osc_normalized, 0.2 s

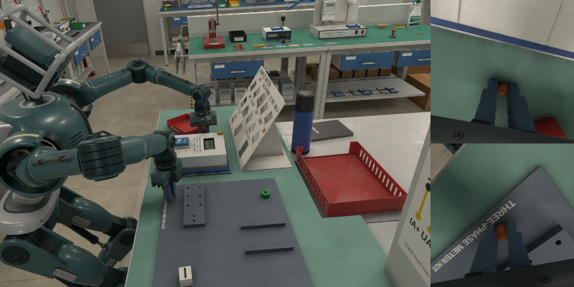R 393 -164 26, 0 0 -100, 59 81 0, 14. L 561 206 14, 0 0 -100, -99 11 0, 14. Base. Camera 420 -1019 710, 13 85 -51, 98 -18 -5

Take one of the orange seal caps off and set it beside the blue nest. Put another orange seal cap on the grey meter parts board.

[-0.003, 0.004, -0.028, 0.000, 0.000, 0.000, 1.00, 0.000, 0.000, 0.000, 0.000, 0.000, 0.000, 1.00, 0.000, 0.000, 0.000]
